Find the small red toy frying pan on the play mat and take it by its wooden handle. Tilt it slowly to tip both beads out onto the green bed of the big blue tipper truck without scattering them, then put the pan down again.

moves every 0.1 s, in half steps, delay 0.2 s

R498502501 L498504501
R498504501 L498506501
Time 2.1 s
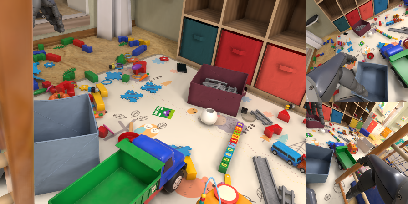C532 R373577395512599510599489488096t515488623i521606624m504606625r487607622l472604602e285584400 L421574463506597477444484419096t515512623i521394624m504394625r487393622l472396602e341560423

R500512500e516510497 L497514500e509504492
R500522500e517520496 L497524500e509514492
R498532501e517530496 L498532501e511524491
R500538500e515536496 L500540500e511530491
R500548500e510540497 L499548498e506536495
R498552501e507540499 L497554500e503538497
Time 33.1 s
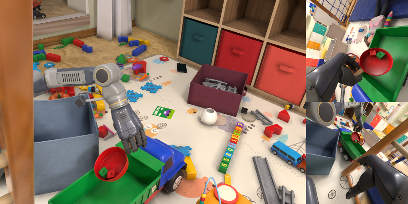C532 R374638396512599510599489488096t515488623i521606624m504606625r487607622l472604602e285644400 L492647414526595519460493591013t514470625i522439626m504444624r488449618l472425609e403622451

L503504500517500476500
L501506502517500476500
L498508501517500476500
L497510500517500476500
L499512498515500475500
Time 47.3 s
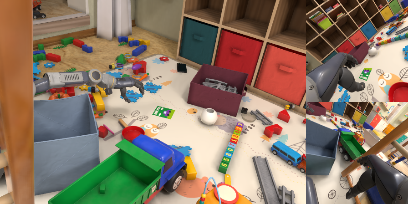C532 R374638396512599510599489488096t515488623i521606624m504606625r487607622l472604602e285645400 L491676539545587521420550466063t515492624i521415625m503415625r488414622l474415610e385639475

hold
hold
Ll498494498
Ll498493498
hold
hold
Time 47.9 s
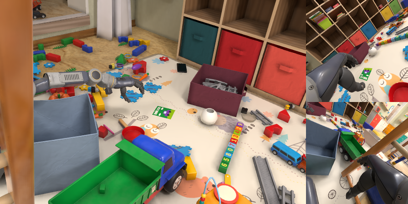C532 R374638396512599510599489488096t515488623i521606624m504606625r487607622l472604602e285645400 L491676539545587521420550466063t515492624i521415625m503415625r488414622l474417611e385639475

Ll500500499
hold
hold
Ll499494498
hold
hold
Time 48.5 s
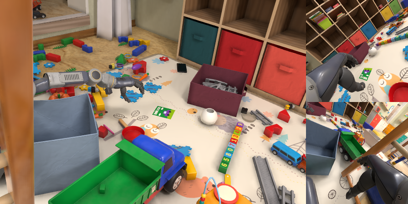C532 R374638396512599510599489488096t515488623i521606624m504606625r487607622l472604602e285645400 L491676539545587521420550466063t515492624i521415625m503415625r488414622l474419611e385639475

hold
hold
hold
hold
hold
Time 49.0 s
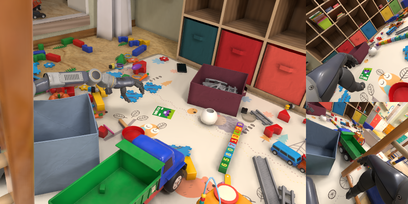C532 R374638396512599510599489488096t515488623i521606624m504606625r487607622l472604602e285645400 L491676539545587521420550466063t515492624i521415625m503415625r488414622l474416611e385639475

done
